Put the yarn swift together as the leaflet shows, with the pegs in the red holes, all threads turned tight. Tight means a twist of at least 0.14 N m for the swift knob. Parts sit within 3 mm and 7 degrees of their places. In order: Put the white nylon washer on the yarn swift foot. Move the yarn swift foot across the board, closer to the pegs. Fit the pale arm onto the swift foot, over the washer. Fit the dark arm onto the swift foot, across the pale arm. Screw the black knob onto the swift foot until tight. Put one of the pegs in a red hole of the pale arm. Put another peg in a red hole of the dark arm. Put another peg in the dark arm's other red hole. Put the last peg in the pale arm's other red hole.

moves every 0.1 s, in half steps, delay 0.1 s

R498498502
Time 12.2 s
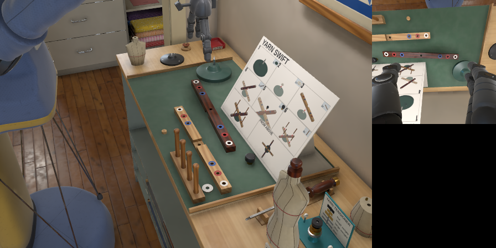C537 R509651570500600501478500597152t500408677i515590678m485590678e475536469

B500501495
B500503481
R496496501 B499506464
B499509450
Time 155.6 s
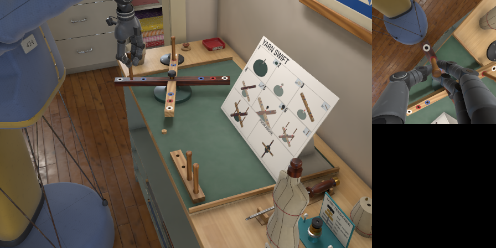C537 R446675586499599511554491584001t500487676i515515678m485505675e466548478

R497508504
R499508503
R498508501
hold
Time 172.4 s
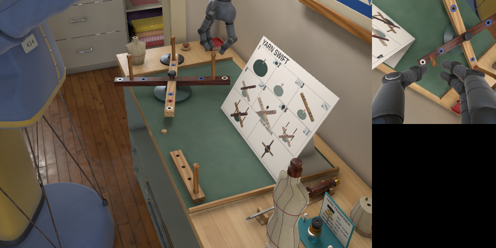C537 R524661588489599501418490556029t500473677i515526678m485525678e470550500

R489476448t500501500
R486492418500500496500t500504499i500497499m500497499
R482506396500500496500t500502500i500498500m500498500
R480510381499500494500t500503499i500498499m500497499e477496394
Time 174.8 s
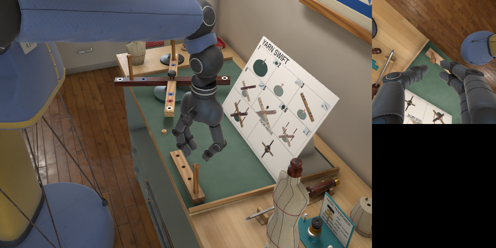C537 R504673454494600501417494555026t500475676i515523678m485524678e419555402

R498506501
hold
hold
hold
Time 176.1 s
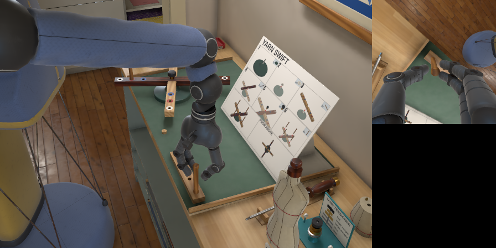C537 R504690454493600500417494555022t500477676i515522677m485522678e424565400

Rt500500501i500499501
Ri500499500m500499500
Rt500502501i500498501m500498501
Rt500504500i500496500m500496500
Rt500504500i500496500m500496500
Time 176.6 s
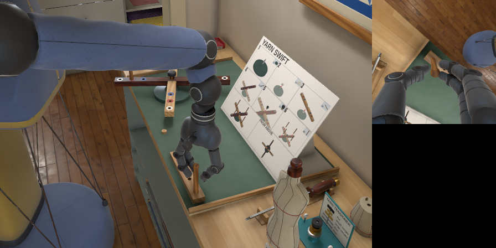C537 R504691454494600500417494555018t500479677i515520678m485520678e424566399

Rt500505500i500495500m500495500
Rt500504500i500495500m500496500
Rt500504500i500495500m500496500
Rt500499500i500499500m500495500
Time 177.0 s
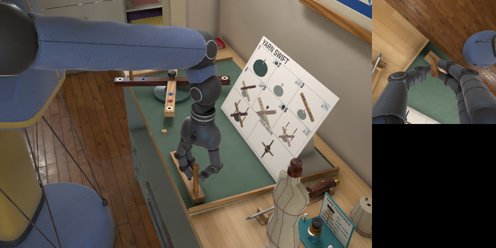C537 R504691454494600500417494555009t500484677i515516678m485516678e424566399

Rt500499500m500495500
Ri500500499m500495500
Rm500495500
Rt500503499i500497499m500499499
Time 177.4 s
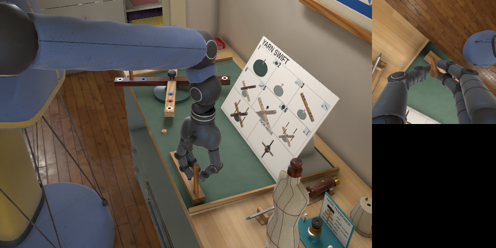C537 R504691454494600500417494555007t500483677i515515678m485510678e424566399

Rt500506498i500494499m500498499
Rt500509497i500492498m500497498
Rt500508497
Rt500508497i500492497m500497498
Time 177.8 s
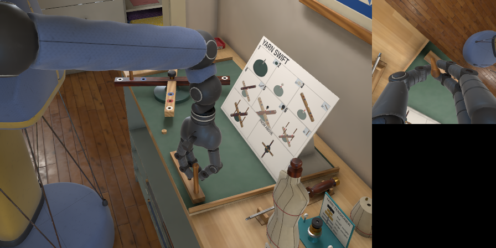C537 R504691454494600500417494555002t500486676i515514678m485507677e424566399

Ri500491497m500498499
hold
hold
R499476503
R497454504
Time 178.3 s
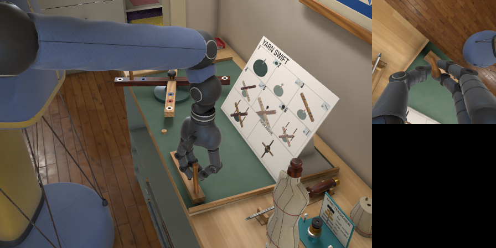C537 R504691454494600500417494555001t500486676i515514678m485504675e424566399

R495440513
R493438528
R489448558499500498500
R483466587498498496500e517476527
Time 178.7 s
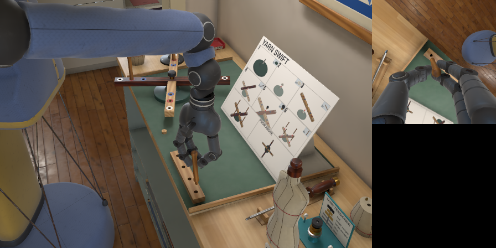C537 R503680457494600501417495555001t500486676i515515679m485504675e421561400

R478472609498498496500e528474536
R474472620500500496500e531478538
R472474625e536478545
R473474623e541478551
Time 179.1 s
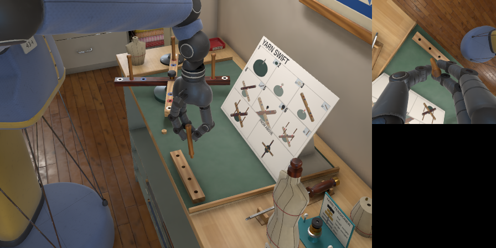C537 R499673479497600499416498555001t500486676i515515679m485504675e426555408

R475472622e544478557
R474472625e547480562
R475474626502500504500e548480570
R476474624503500505500e548482575
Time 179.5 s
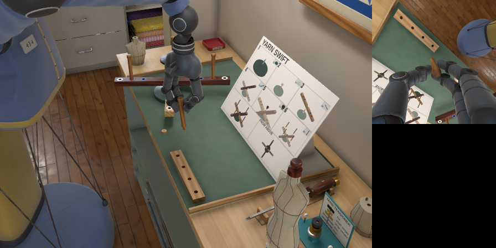C537 R494668502498600499416499555001t500486676i515515679m485504675e436548422

R475474626502500508500e548482579
R475474622502500508500e547486582
R478476614502500508500e542490575
R480480600502500508500e537494569
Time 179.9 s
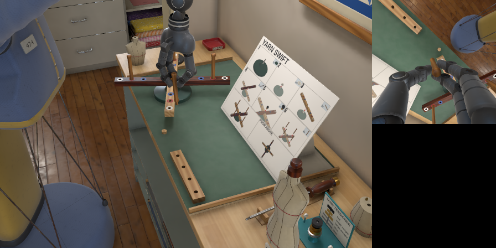C537 R488662532493600499417495555001t500486676i515515679m485504675e446543441

R484492576
R489508552502500504500
R493522528
R497532512
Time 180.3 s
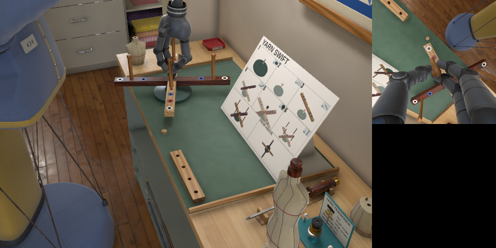C537 R485661549489599499417491555001t500486676i515515679m485504675e453542454

R497524504
hold
hold
R499498503t500506498i500490496
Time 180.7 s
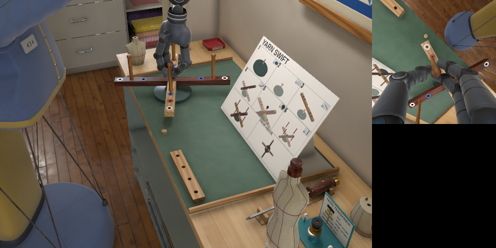C537 R485666550488599500417490555001t500486676i515515679m485504675e456545454

hold
hold
hold
hold
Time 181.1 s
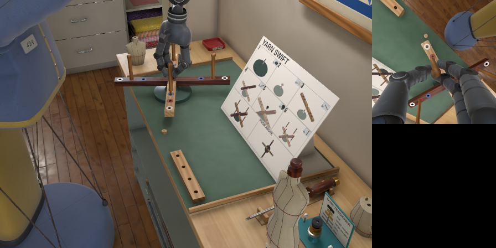C537 R485666551489599500417491555001t500486676i515514678m485504675e456545454

hold
R494510501
R489522501
R492526502
R496522502e509512500
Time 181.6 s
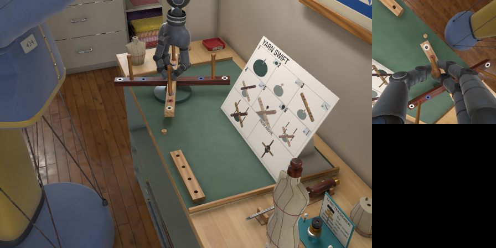C537 R484669550489599500417491555001t500486676i515514678m485504675e457547454

R499514503
R497510504
R497508504
R498508501
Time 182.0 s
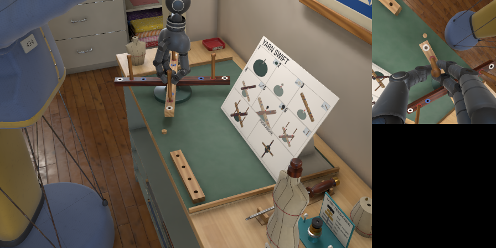C537 R484673550489599500417491555001t500486676i515514678m485504675e458549454

R498506501
hold
hold
hold
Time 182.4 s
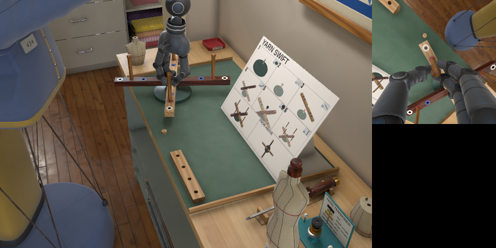C537 R484675550489599500417491555001t500486676i515514678m485504675e459550454

R499498503
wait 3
R496502502
R496506502
R499508503
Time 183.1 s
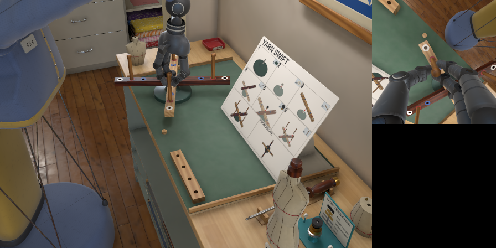C537 R484675550489599500417491555001t500486676i515514678m485504675e459550454

R499508503
hold
R498500501
hold
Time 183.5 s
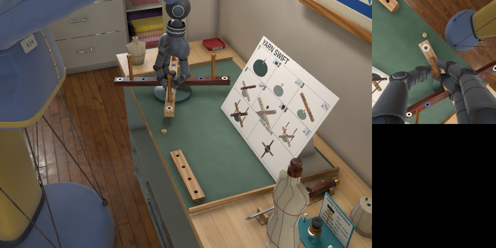C537 R484677550489599500417491555001t500486676i515514678m485504675e460551455

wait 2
Rt500503499i500495498
R497498504t500501500i500499500
Rt500498500i500502500m500502500
Rt500497500i500503500m500503500
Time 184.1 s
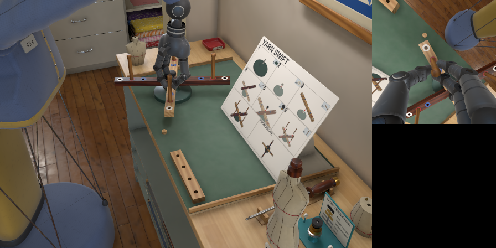C537 R484677550489599500417491555001t500486677i515515679m485504675e460552454

Rt500496499i500504499m500505500
Rt500496500m500509501
Ri500501500m500509502
Rm500508502
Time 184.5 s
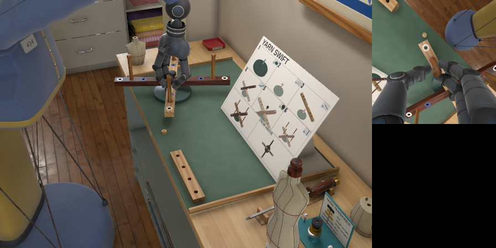C537 R484677550489599500417491555009t500482676i515519678m485509675e460552455

Rm500506502
hold
hold
R499478503t500493500i500507500m500508500
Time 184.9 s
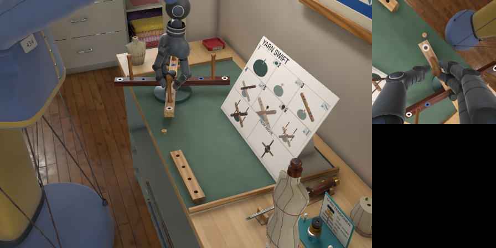C537 R484677550489599500417491555015t500480677i515519678m485517678e460552455

R499458503
R498442501t500494500e478470495
R496438502e476466496
R497434504e476466496
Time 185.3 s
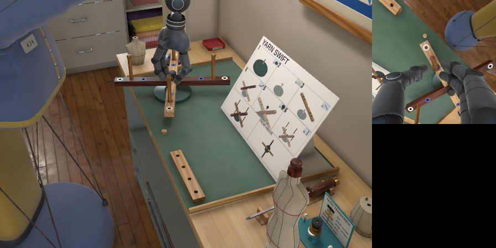C537 R484670550489599500417491555028t500474677i515525678m485524678e457547454

R493434503e476468496
R478432504e471466494
R463430506t500496500i500504500m500504500e467466491
R451426508t500488500i500512500m500512500e464464488
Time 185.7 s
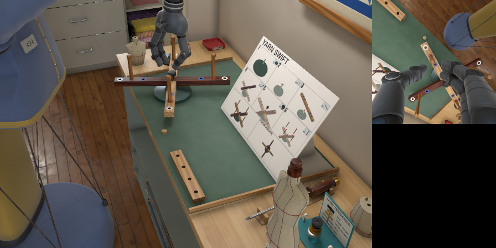C537 R482656550489599500417491555029t500473677i515526679m485525678e451539453

R443430506t500480500i500519500m500520500e465466487
R452444507t500484500e473474488
R468462506e481484493
R482482504e491494495
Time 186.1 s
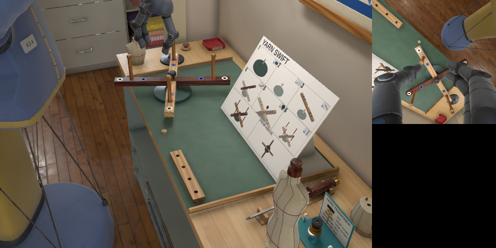C537 R471641551490599500417491555062t500456677i515541679m485542678e443531450

R493492503e498500496
Re501502497
hold
hold
